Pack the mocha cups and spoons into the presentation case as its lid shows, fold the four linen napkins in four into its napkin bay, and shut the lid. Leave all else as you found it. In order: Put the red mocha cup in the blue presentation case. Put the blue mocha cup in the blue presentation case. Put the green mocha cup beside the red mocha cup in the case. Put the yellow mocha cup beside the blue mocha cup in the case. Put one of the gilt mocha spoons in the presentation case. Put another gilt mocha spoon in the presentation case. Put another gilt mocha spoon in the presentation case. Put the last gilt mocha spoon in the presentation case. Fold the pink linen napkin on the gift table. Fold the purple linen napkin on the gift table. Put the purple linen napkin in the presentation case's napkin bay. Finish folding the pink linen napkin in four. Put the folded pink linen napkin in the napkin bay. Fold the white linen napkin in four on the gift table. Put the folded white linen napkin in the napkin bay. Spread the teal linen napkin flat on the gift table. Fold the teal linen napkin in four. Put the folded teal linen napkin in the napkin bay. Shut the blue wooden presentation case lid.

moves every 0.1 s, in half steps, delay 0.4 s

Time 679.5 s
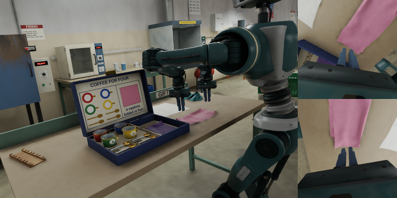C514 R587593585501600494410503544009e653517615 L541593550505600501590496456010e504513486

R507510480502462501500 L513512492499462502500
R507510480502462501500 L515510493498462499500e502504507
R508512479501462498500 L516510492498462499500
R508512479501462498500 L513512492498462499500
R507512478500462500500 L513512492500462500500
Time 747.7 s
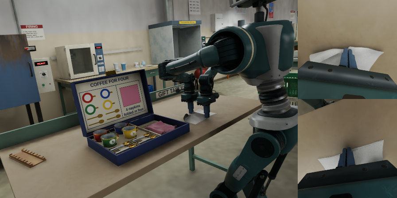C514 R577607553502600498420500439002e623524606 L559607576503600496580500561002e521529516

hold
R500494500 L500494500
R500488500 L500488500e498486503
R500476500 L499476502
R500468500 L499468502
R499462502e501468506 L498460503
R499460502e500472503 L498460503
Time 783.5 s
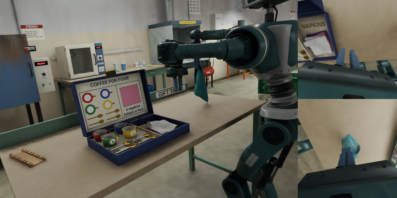C514 R579543618500600500430500572002e652493633 L538564555501600497594500534016e520506483

R508464432496500495500 L496492499497504500500
R508464432 L496492499496506499500
R508464432495500496500 L496492499
R509466434495500496500 L496492499497504498500
R508468439 L496492499498504499500
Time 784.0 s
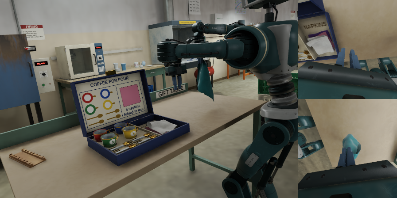C514 R581533600503600496430505572002e649487630 L537562554502600494595500530016e520506483

R507476453497500498500 L498494499497504500500
R505486469 L498498499
R502494487
hold
hold
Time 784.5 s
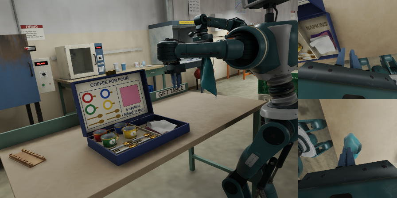C514 R583524583506600494431509572002e644481624 L536560554503600491597499526016e520505485

hold
hold
hold
hold
hold
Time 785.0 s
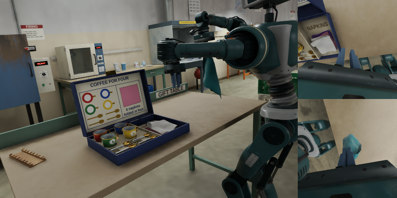C514 R584522579507599493431510571002e643479623 L535560554502599490597500525016e520505485

hold
hold
hold
hold
hold
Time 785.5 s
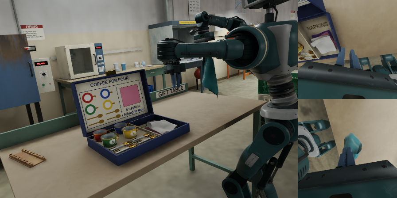C514 R584522579507599493431510571002e643479623 L535560554502599490597500525016e520505485

hold
hold
hold
hold
hold
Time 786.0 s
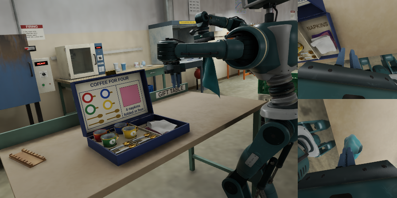C514 R584522579507599493431510571002e643479623 L535560554502599490597500525016e520505485

hold
hold
hold
hold
hold
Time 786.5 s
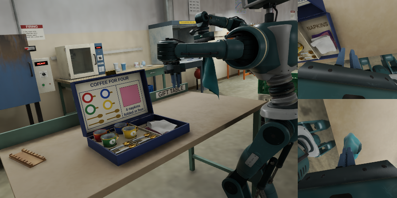C514 R584522579507599493431510571002e643479623 L535560554502599490597500525016e520505485

hold
hold
hold
hold
hold
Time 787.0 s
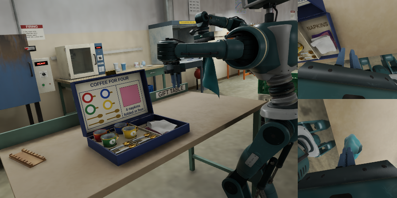C514 R584522579507599493431510571002e643479623 L535560554502599490597500525016e520505485

hold
hold
hold
hold
hold
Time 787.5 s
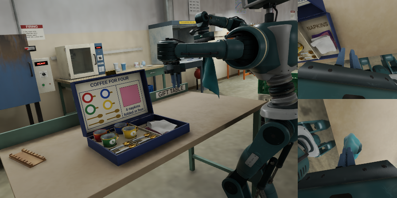C514 R584522579507599493431510571002e643479623 L535560554502599490597500525016e520505485

R497504498500494500500 L500498500500500500530
R493512492500486500500
R488522489499476502500 L498500499
R483530485498468503500
R480536483498462503500 L497500498
R480538483499460504500
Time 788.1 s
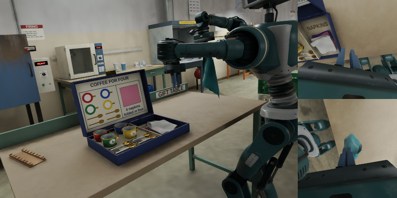C514 R584522579507599493430510570002e643480623 L536560554502599490597500525019e520505485

R479538482499460504500 L497500498
R481538481499460504500
R482540484499460504500 L500502497
R483542485499460504500 L500502497
R488544489499460504500 L498504499500496500500
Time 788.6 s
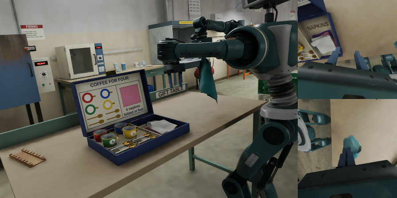C514 R580530575507600493412509547002e637485621 L535560553502599490597500525046e520505484

R495550496500460503500 L498506499503492500500
R499554502500460503500 L500508500503490500500
R502556504500460503500 L502508501502490501500
R508552509500462503500 L503510502502492501500
R513548512501466506500 L506510505502492501500
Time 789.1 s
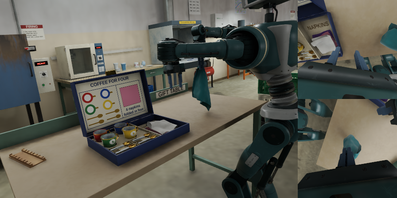C514 R575541571505600494401506512002e632492620 L535560553502599490597500526046e520505484

R520542520502478504500 L512512507502492501500
R528536526503486502500 L517514510502492501500
R532532531502490501500 L520518513503494500500
R533532532502490501500e539510529 L522518514503494500500
R535530533502490501500e540508527 L522518514502494501500
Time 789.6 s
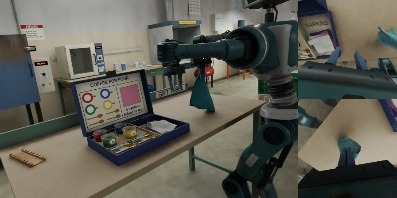C514 R577555572504600496403503477002e633501622 L535562553503600492594500534046e520506483

R535530533503490502500e539506524 L522516514502494501500
R535530533503492502500e542512524 L522516514502494501500e498500516
R535528533502492501500 L524516515502494501500e500500517
R535524533502494501500 L527514517502494501500e500500520
R537524535500496500500 L531516518500494500500
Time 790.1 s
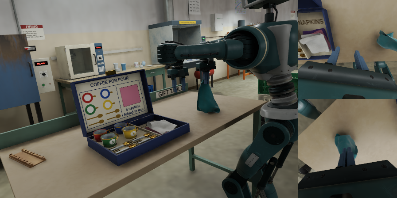C514 R585564580502600498406501466002e641504629 L541567556503600494592500540046e520508487

R538522536 L530516520
R538522536500498500500 L532516521503496500500
R538522536 L533514519503496500500
R540520537501498498500 L533514519502496501500
R540520537501498498500 L532514521502496501500
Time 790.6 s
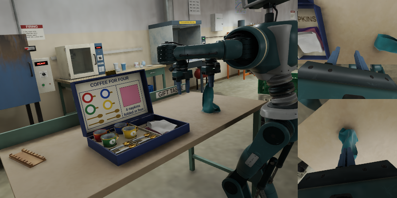C514 R595571589500600500408500460002e653507635 L547571561502600496589500545046e520508492

R538520536500496500500 L532516521502494501500
R538520536 L532516521
R538520536500498500500 L532514521500496500500
R537520535 L530514520502496501500
R533518532501498498500 L530514517502496501500
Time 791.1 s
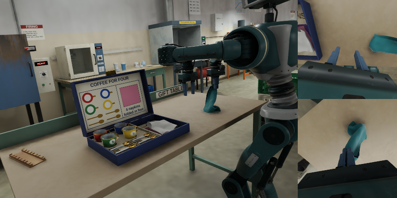C514 R605577598501600500409500459002e667510639 L556575566502600497588500548046e521511500

R527514525 L523510512
R517510517500498500500 L513506510
L505504504
L502502501
hold
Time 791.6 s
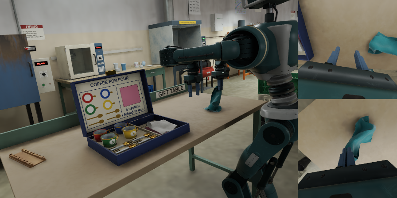C514 R615582607501600500410500457002e680512641 L564579571501600498586500552046e524513509

R500500500 L500500500500498500500
hold
hold
R498490499 L498498499502500497500
R495476496 L497494500505498494500
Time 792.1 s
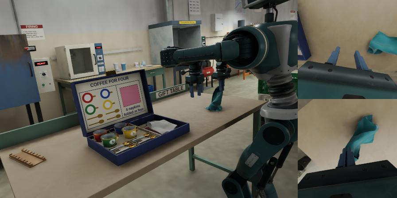C514 R617583610501600500410500456002e683513641 L566580572501600498586500552046e524514511

R490454493 L496490499510496490500
R487438490e490466500 L494486498513494485500
R486430489e486460499 L495482496516494482500
R486426489e488460499 L494482498516494482500
R486424489 L493482500516494482500
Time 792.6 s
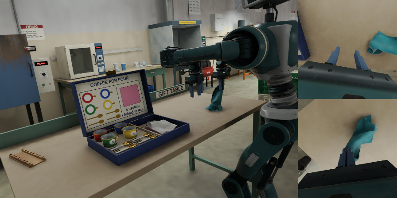C514 R616581609500600500410500456002e683512641 L566579572503600500585497553046e524514509

R486426489 L494484498516494482500
R486424489 L494482498516494482500
R487424490 L496482499514494481500
R489424492 L497482500513494482500e499502462
R490424493 L497484500513494482500e501500466
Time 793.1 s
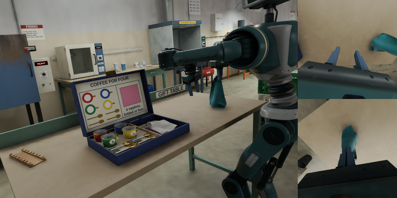C514 R613563607500600500410500456002e680502640 L564575572518597513580478556046e521516497

R492424494 L497486500513494482500
R491424496 L496486502513494485500
R492424494 L498486503513494485500
R492424494 L499484502512494484500
R492426494e489462484 L499486502512494484500
